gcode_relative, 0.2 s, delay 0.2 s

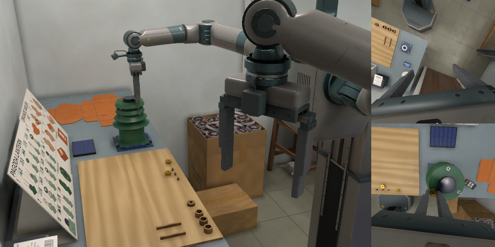R 532 -639 235, 0 0 -100, -7 -100 0, 24. L 478 477 438, 0 0 -100, -54 84 0, 128. Base. Camera 748 1001 770, -24 -90 -38, -96 27 -2

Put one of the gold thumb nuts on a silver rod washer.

T1 G91 G1 X0.0 Y0.0 Z0.0 A0.0 B0.0 C0.0 S0.0
